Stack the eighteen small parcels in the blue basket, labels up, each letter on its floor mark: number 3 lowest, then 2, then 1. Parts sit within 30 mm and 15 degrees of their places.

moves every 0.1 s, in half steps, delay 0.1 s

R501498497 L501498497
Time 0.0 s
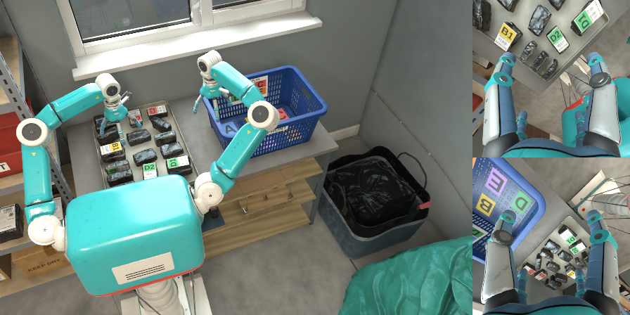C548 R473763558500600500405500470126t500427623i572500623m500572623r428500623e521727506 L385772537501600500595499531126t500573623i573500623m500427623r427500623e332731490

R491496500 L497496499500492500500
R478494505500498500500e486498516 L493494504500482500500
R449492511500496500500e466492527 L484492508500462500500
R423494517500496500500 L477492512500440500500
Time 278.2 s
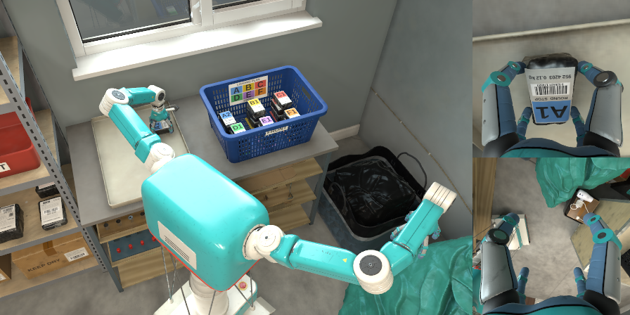C548 R641783425499600500502500400122t500433623i567500623m500568623r433500623e589752378 L403851622499600499587500451101t500559624i554500623m500444623r445500623e374763565

L507450501502504499500t500487501r523500499
L515428499500510500500i481500499
L531408499500518500500t500489501r523500499
L547396500500524500500
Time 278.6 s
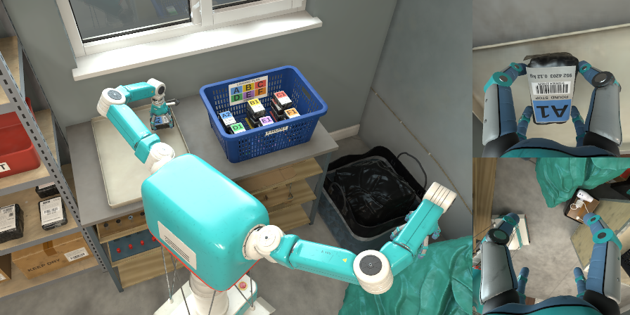C548 R640783424500600500502500400122t500433623i567500623m500568623r433500623e589752378 L407836622500600500583500445099t500557624i553500624m500445623r446500623e373760563

L559388501500530500500
L565384500500534500500i481501499m499522499
L568382501500534500500
L568384501500534500500e539486527
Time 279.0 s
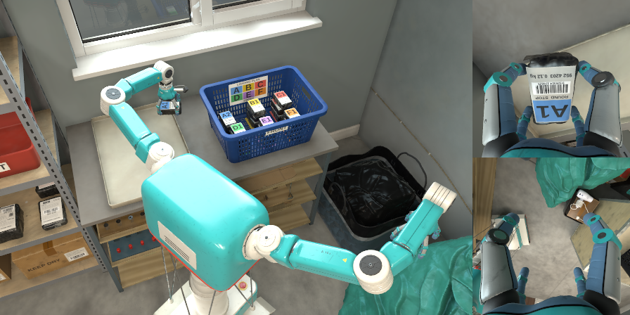C548 R641783424500600500502500400122t500433623i567500623m500568623r433500623e589752378 L421812622500600500567500426099t500557624i553500624m500445623r446500623e376758565

L574392500500538500500e550478530
L583402499500542500500
L597428499500548500500i481501499m499522499r523501499
L611452501500556500500i481501499m499522499r523501499
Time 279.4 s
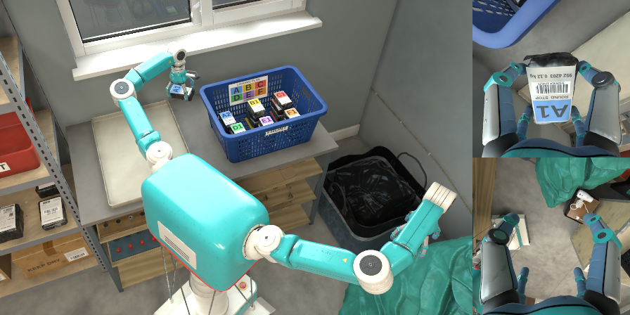C548 R641783424500600500502500400122t500433623i567500623m500568623r433500623e589751377 L440792623500600500540500408099t500557624i552500624m500445623r446500623e389754573

L623472502500562500500i481502499m498522499r523501499
L629488501500566500500i481502499m498522499r523502499
L629506501499564498500i481502499m498522499r523502499
L621524502501560497500i481502499m498522499r523502498e599504521
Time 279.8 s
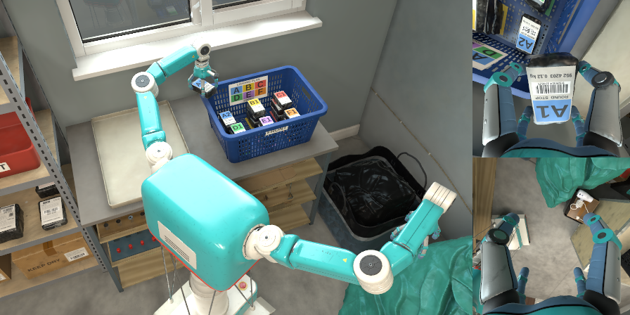C548 R641783424500600500502500400122t500433623i567500623m500568623r433500623e589751377 L468789623500600499493499400099t500557624i553500624m500445623r446500623e412753581

L600552502502552499500i481502499m498522499r523502498
L579574500502540499500i481502499m498522499r523502498
L550594501500526500500i481502499m498522499r523502499
L528596501500516500500i481502499m498522499r523502499
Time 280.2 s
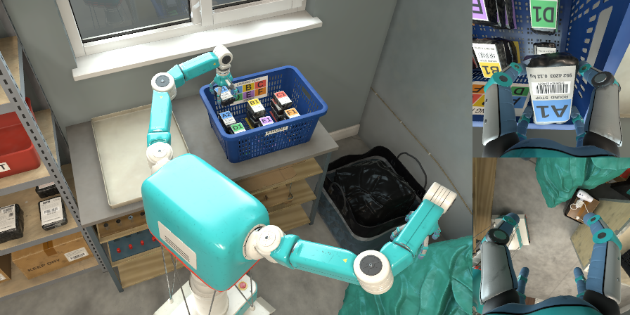C548 R641783424499600500502500400122t500433623i567500623m500568623r433500623e589752377 L486805624500600500463500407099t500557624i553500624m500445623r446500623e425759584

L512576498501508497500i481503499m497522499r523502499
L505546497i481503499m497522499r523503498
L501518497500500500500i481503499m497522499r523503498
L499504498i481503499m497522499r523503498
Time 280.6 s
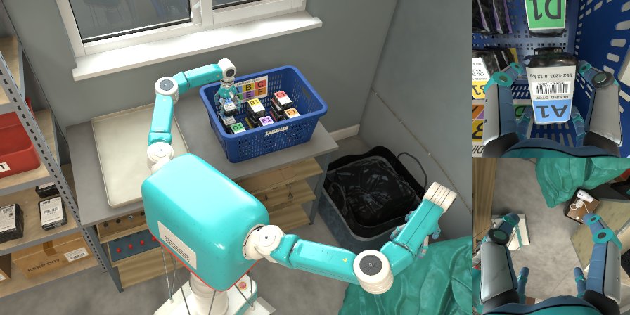C548 R641783425499600500502500400122t500433623i567500623m500568623r433500623e589752378 L488818623500600500459500409099t500557624i553500624m500445623r446500623e426764585

Li481503499m497522499r523503498
Li481503499m497522499r523503498
Li481503499m497522499r523503498
Li482503499m497522499r523503498
L499504498i482503499m497522499r523503498
L499520498498502501500i482503499m497522499r523503498
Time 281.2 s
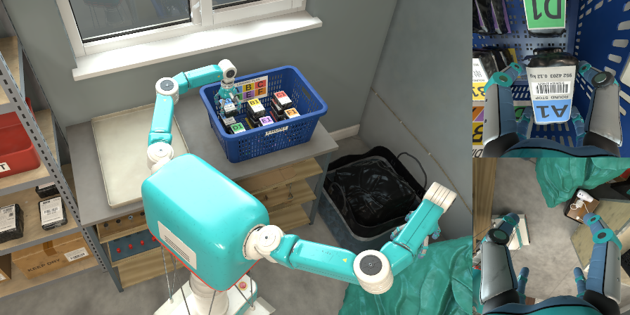C548 R641783425499600500502500400122t500433623i567500623m500568623r433500623e589752378 L488818623500600500459500409099t500557624i553500624m500445623r446500623e426765585

L500538500496502502500i482503499m497522499r523503498
L500548500495502503500i482503499m497522499r523503498
L499542498i482503499m497522499r523503498
L499524498498500501500i482504499m497521499r523503498
